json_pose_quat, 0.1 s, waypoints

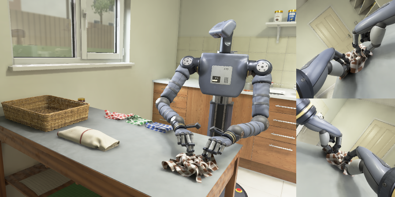R 680 -33 29, 58 33 -75, 65 37 67, 0, tips 17 46 121, 22 56 124, 8 56 124, -11 43 56, -22 42 51. L 695 45 29, 62 -25 -75, -69 28 -66, 0, tips 20 -46 121, 26 -52 124, 4 -47 121, -11 -43 56, -22 -42 51. Base. Camera 1599 169 463, -89 -40 -21, -42 91 4
{"right": {"position": [0.680, -0.033, 0.029], "rotation": [0.179, 0.470, 0.807, 0.308], "gripper": 0.000, "thumb": [0.017, 0.046, 0.121], "index": [0.022, 0.056, 0.124], "middle": [0.008, 0.056, 0.124], "ring": [-0.011, 0.043, 0.056], "little": [-0.022, 0.042, 0.051]}, "left": {"position": [0.695, 0.045, 0.029], "rotation": [0.199, -0.522, 0.775, -0.294], "gripper": 0.000, "thumb": [0.020, -0.046, 0.121], "index": [0.026, -0.052, 0.124], "middle": [0.004, -0.047, 0.121], "ring": [-0.011, -0.043, 0.056], "little": [-0.022, -0.042, 0.051]}, "base": [0.000, 0.000, 0.000]}

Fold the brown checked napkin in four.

{"right": {"position": [0.669, -0.038, 0.049], "rotation": [0.175, 0.468, 0.811, 0.304], "thumb": [0.020, 0.072, 0.106], "index": [0.020, 0.040, 0.117], "middle": [0.005, 0.040, 0.115], "ring": [-0.010, 0.043, 0.056], "little": [-0.021, 0.041, 0.052]}, "left": {"position": [0.685, 0.051, 0.048], "rotation": [0.198, -0.521, 0.774, -0.299], "gripper": 0.001, "thumb": [0.020, -0.073, 0.105], "index": [0.020, -0.036, 0.117], "middle": [0.005, -0.038, 0.115], "ring": [-0.010, -0.042, 0.057], "little": [-0.021, -0.041, 0.052]}, "base": [0.000, 0.000, -0.001]}
